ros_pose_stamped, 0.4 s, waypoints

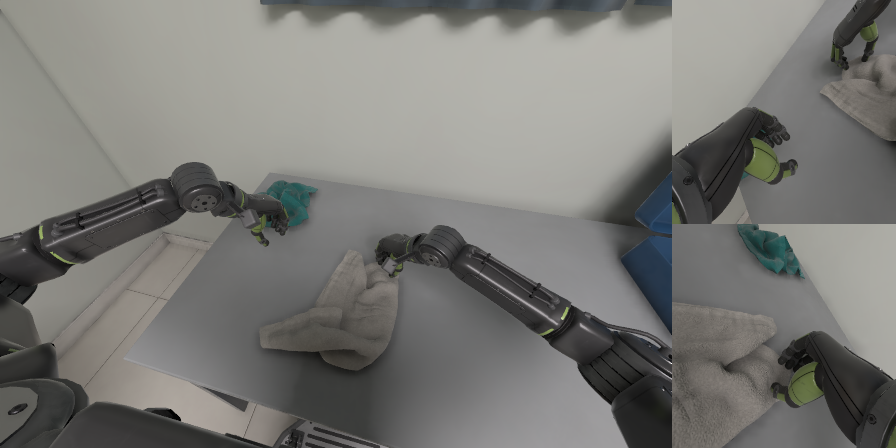R 508 -33 785, 0 1 -100, 79 61 1, 30, tips 15 24 124, 21 70 125, 4 70 125, -12 70 122, -28 72 109. L 456 253 899, -1 0 -100, -90 43 1, 32, tips 15 -23 124, 21 -70 125, 4 -71 125, -13 -71 122, -28 -73 110. Base. Head 13 45. Camera 101 19 1338, 69 15 -71, 22 -98 0
right_pose: {position: {x: 0.5077, y: -0.0334, z: 0.7845}, orientation: {x: -0.439, y: -0.898, z: -0.006, w: 0.003}}
right_gripper: {position: 0.0303}
right_thumb: {thumb_x: 0.0151, thumb_y: 0.0245, thumb_z: 0.1240}
right_index: {index_x: 0.0213, index_y: 0.0697, index_z: 0.1253}
right_middle: {middle_x: 0.0043, middle_y: 0.0698, middle_z: 0.1251}
right_ring: {ring_x: -0.0121, ring_y: 0.0696, ring_z: 0.1216}
right_little: {little_x: -0.0278, little_y: 0.0724, little_z: 0.1093}
left_pose: {position: {x: 0.4561, y: 0.2525, z: 0.8988}, orientation: {x: 0.535, y: -0.845, z: -0.003, w: 0.004}}
left_gripper: {position: 0.0322}
left_thumb: {thumb_x: 0.0149, thumb_y: -0.0231, thumb_z: 0.1241}
left_index: {index_x: 0.0211, index_y: -0.0698, index_z: 0.1251}
left_middle: {middle_x: 0.0037, middle_y: -0.0710, middle_z: 0.1249}
left_ring: {ring_x: -0.0125, ring_y: -0.0712, ring_z: 0.1215}
left_little: {little_x: -0.0276, little_y: -0.0734, little_z: 0.1096}
base: {forward: 0.0000, left: 0.0000, turn_left: 0.000}
head: {pan: 0.218, tilt: 0.788}

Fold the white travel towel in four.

right_pose: {position: {x: 0.5074, y: -0.0339, z: 0.7803}, orientation: {x: -0.443, y: -0.897, z: -0.002, w: 0.003}}
right_gripper: {position: 0.0307}
right_thumb: {thumb_x: 0.0140, thumb_y: 0.0235, thumb_z: 0.1246}
right_index: {index_x: 0.0211, index_y: 0.0701, index_z: 0.1253}
right_ring: {ring_x: -0.0121, ring_y: 0.0695, ring_z: 0.1216}
right_little: {little_x: -0.0276, little_y: 0.0730, little_z: 0.1093}
left_pose: {position: {x: 0.4563, y: 0.2526, z: 0.8993}, orientation: {x: 0.535, y: -0.845, z: -0.003, w: 0.004}}
left_gripper: {position: 0.0310}
left_thumb: {thumb_x: 0.0151, thumb_y: -0.0238, thumb_z: 0.1246}
left_middle: {middle_x: 0.0036, middle_y: -0.0708, middle_z: 0.1249}
left_ring: {ring_x: -0.0126, ring_y: -0.0717, ring_z: 0.1216}
left_little: {little_x: -0.0275, little_y: -0.0732, little_z: 0.1095}
head: {pan: 0.215, tilt: 0.788}
